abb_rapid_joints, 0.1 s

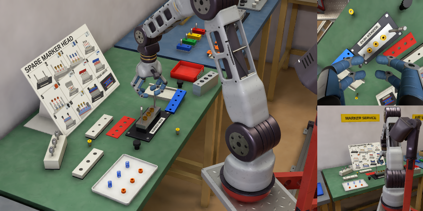R joints 74 22 110 0 48 -73, 431 -480 113, 0 1 -100, 100 -1 0, 24, tips 18 -20 131, 18 20 131, -18 18 130, -18 -18 130. Torso joints 378. Base. Camera 1003 909 1078, -33 -76 -56, -91 41 0
MoveAbsJ [74.1,21.7,110.3,0.1,48.4,-73.3], vmax, fine, tool0;
g_MoveTo 24.0;
Set_thumb [18.4,-20.2,130.6];
Set_index [18.4,19.8,131.1];
Set_middle [-18.4,18.2,129.7];
Set_ring [-18.4,-18.1,129.9];
Set_torso [377.6];
Set_base [0.0,0.0,0.0];

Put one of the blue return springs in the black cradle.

MoveAbsJ [71.6,17.2,109.8,-0.1,53.6,-67.2], vmax, fine, tool0;
g_MoveTo 23.6;
Set_thumb [18.4,-20.0,130.6];
Set_index [18.4,20.5,131.1];
Set_middle [-18.4,19.2,130.1];
Set_ring [-18.4,-19.5,130.5];
Set_base [-0.1,0.1,0.0];
